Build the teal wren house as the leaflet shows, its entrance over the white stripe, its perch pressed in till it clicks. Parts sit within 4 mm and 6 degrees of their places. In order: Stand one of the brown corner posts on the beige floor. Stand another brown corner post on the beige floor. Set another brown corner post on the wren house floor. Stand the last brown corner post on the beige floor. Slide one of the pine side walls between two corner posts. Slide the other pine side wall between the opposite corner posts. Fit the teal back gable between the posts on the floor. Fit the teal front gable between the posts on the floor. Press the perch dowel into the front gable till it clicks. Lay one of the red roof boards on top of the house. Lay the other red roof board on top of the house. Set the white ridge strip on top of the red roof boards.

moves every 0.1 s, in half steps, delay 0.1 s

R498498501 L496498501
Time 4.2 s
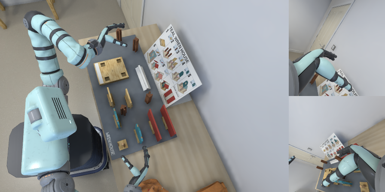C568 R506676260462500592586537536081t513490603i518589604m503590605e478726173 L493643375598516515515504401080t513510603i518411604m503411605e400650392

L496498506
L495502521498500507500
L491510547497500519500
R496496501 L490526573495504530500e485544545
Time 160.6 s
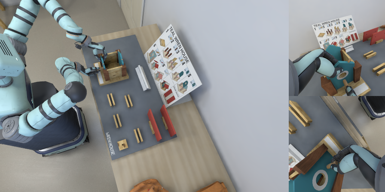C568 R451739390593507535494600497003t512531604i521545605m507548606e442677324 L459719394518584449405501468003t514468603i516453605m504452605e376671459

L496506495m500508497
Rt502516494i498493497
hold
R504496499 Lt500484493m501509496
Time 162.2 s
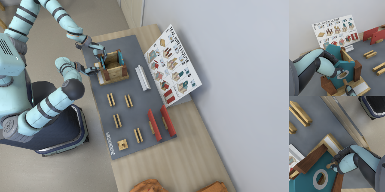C568 R451739390594506535494600497004t513530604i520545605m506547606e440673325 L459719394518584449405501468003t515470604i518454605m503453605e376671459

Rt500503499i500498499m499498499 L499500496t500495498i500503499m500502499
Rt499500500i500500499m500501500 L499498496t500501500i500499500m500499500
Rt500499500i500501500m500502500 Lt500501500i500499500
Rt500499500i500502500m500502500 Lt500502500i500498500m500498500
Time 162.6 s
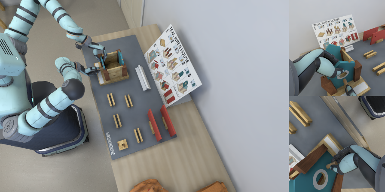C568 R451739390594506535494600497006t513528604i520546605m505548606e440673325 L459719394517584449405500468006t515471604i518453605m503453605e376671459

Rt500498500i500502500m500502500 L499498496t500502500i500498500m500498500
Rt500495500i500507500m500507500 Lt500505500i500494500m500493500
Rt500494500i500507500 Lt499503500m500494500
Rt500497500 Lt498502500m500496500
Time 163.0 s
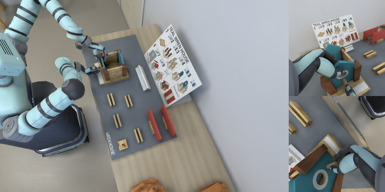C568 R451739389594506535494600497011t513526604i520548605m506550606e440673325 L460719394517584449405500468010t515473604i518451605m503450605e376671459

L499496496
Rt500501500i500501500m500500499 L500498496
L500498496
R499498496
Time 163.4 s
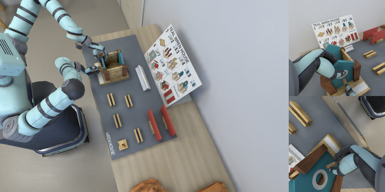C568 R451739390594506535494600497020t513523604i520555605m506556606e440673325 L460719394517584449405500468018t513476604i518446605m503445605e376671459

hold
hold
R479496491t500499500i500502500m500501500
R459494484t500497500i500504500m500503500
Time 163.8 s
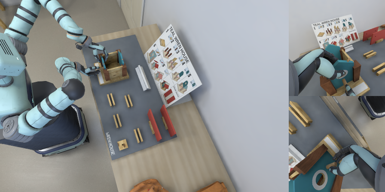C568 R450739389594506535494600497020t513523604i520555605m506556605e440673325 L460719394517584449405500468018t513476604i518446605m503445605e376671459

R444492479t500496500m500503500
R436490474m500503500 L497494499t499502500i500498500m500498500
R446474466t500497500i500502500m500503500 L494480507
R464456458498498501500 L493462516t500503500i500497500m500497500
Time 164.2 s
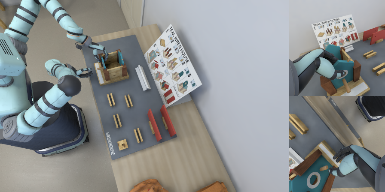C568 R438737384593506535494600497027t512520604i520559605m506559605e436670328 L460719394517584449405500468019t513477604i518445605m503444605e376671459

R492434454496496500500 L498444512503500501500t500504500i500496500m500497500
R516416448495496498500 L508434499505500502500t500502500
R524410445495496498500 L531444464510500503500t500502500i500497500m500498500
R526410447495496498500 L554464431512500504500
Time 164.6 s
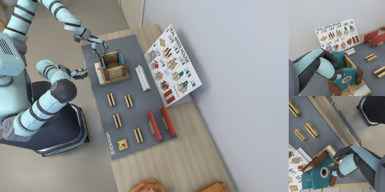C568 R437722374592507538495600494030t512518604i520560605m506561605e436659317 L461707396517586451405500468026t513480604i518441605m503441605e373667458

R530410445495496498500 L565480414514500503500m500499500
R528414441492494497500 L566492411514500503500t500501500e582476407
R529424437486486493500 L564500412514500503500
R530438434479480491500 L563508415514500503500
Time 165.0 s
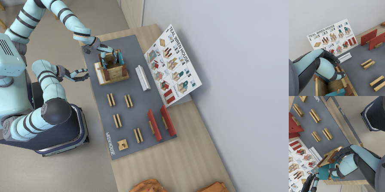C568 R444704362590507543498599488030t512518604i520560605m506561605e436650294 L475704378512591460405499469028t513481604i518440605m503440606e390661441

R530454439477478490500e481496398 L562524417513500501500
R527470444477478490500e481504409 L559538421513500501500
R523482450475476491500e483512419 L551546433512498502500
R523486454475476491500 L541546447511498500500
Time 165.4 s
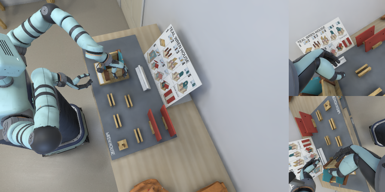C568 R450695349581510557508595471030t512518604i520560605m506561605e432649270 L489710360509595470405499469029t512481604i518440605m503440606e405662419

R522490457477476490500 L528536463508500499500
R518494458477476490500 L516524476504500500500
R517496461475476491500 L507512491502500499500
R518496463475476491500
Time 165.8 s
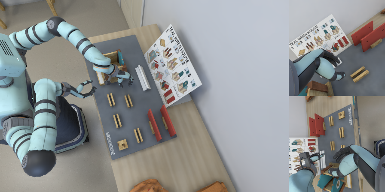C568 R455694340570516570522588457030t512518604i520560605m506561605e428654253 L495718353507597475405499469029t512481604i518440605m503440606e412669406

R518494463475476491500
R518494463475476491500
R518494465477476490500
R517496467476476488500
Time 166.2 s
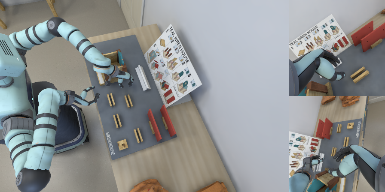C568 R460694331557526578537576447030t512518604i520560605m506561605e423661241 L495718353508597475405500469029t512481604i518440605m503440606e412669405

R515496468474476489500
R514494471475476491500
R515494473475476491500
R513494473475476491500
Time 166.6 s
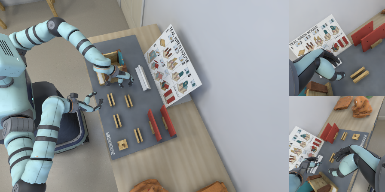C568 R463694324544537582554562443030t512518604i520560605m506561605e419668232 L495718353508597475405500469029t512481604i518440605m503440606e412669405

R513494473477476490500
R512494476477476490500
R512494476475476491500
R511494478475476491500
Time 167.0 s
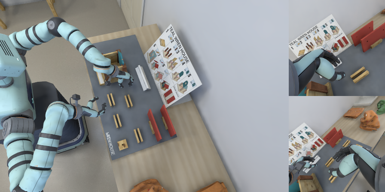C568 R467694318532549581568547444030t512518604i520560605m506561605e415672227 L495718353508597475405500469029t512481604i518440605m503440606e412669405

R511494478475476491500
R511494478475474491500
R510494481477474490500
R510494481477476490500
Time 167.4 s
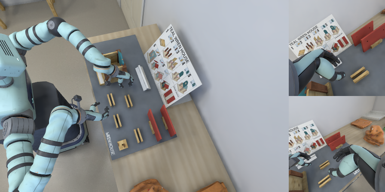C568 R469694313521563575582531452030t512518604i520560605m506561605e413675225 L495718353508597475405500469029t512481604i518440605m503440606e412669405

R510496481475476491500
R508494482475476491500
R508494482475476491500
R510494481477476490500
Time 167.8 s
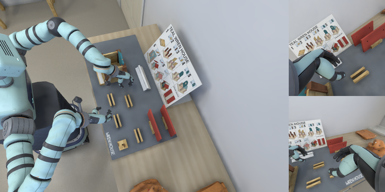C568 R472694308512575565591517463030t512518604i520560605m506561605e412677224 L495718353508597475405500469029t512481604i518440605m503440606e412669405

R510494481477476490500
R510494481475476491500
R509496484477478492500
R506496487482482492500
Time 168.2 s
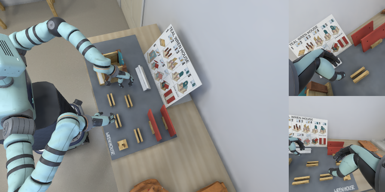C568 R474694303507585552598505479030t512518604i520560605m506561605e411677223 L495718353508597475405500469029t512481604i518440605m503440606e412669405

R503494490487486494500
R502496493490490497500
hold
hold
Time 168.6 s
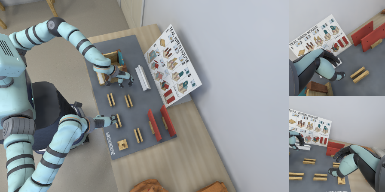C568 R476694301505589545599500489030t512518604i520560605m506561605e411677223 L495718353508597475405500469029t512481604i518440605m503440606e412669405

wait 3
R495494504 L495496504
hold
R495496504
hold
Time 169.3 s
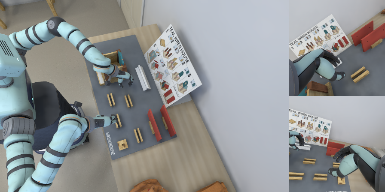C568 R476694301505589545599500488030t512518604i520560605m506561605e412677224 L495718353508597475405500469029t512481604i518440605m503440606e412669406

hold
hold
B502495500
B506484500
B511473500
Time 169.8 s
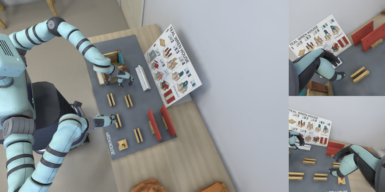C568 R475693301505589545599500488030t512518604i520560605m506561605e412677223 L495718353508596475405500469029t512481604i518440605m503440606e412669405

B515463501
B518454501
B521447500
B522443500
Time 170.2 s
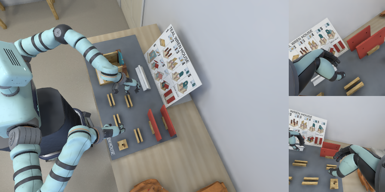C568 R487694288505589545599500489030t512518604i520560605m506561605e423677210 L506718340508596475405500468029t512481604i518440605m503440606e423669392

B522442501
B522444501
B521448500
L494496507 B518455500
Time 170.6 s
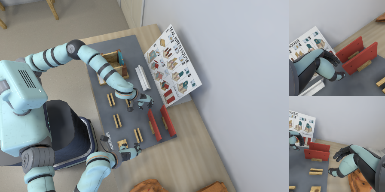C568 R504694267505589545599500489030t512518604i520560605m506561605e441677189 L524718319508597476405500468029t512481604i518440605m503440606e440669372

B514464500
B510473500
B506485500
hold
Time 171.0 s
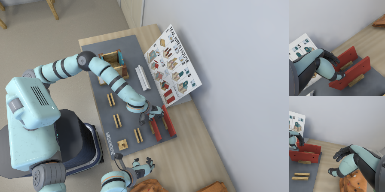C568 R516694253505589545599500489030t512518604i520560605m506561605e452677176 L536718305508597476405500468029t512481604i518440605m503440606e451668359

hold
hold
hold
hold
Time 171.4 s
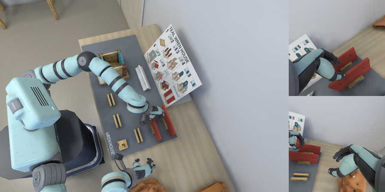C568 R516693254505589545599500489030t512518604i520560605m506561605e453677175 L535718306508596475405500468029t512481604i518440605m503440606e452669358

hold
hold
hold
hold
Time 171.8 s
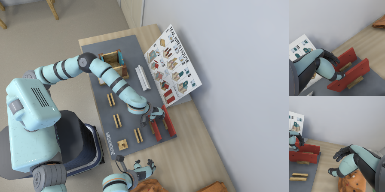C568 R517694252505589545599500489030t512518604i520560605m506561605e453677175 L536718305508597475405500468029t512481604i518440605m503440606e452669357

hold
L497514503
L496530506
L495532509
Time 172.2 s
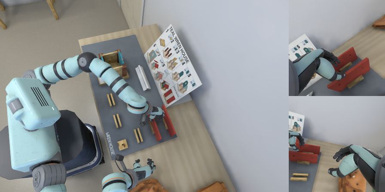C568 R516694253505589545599500489030t512518604i520560605m506561605e453677175 L536720305508597475405500468029t512481604i518440605m503440606e453669358

L495526509500498500500
L495512504
hold
hold
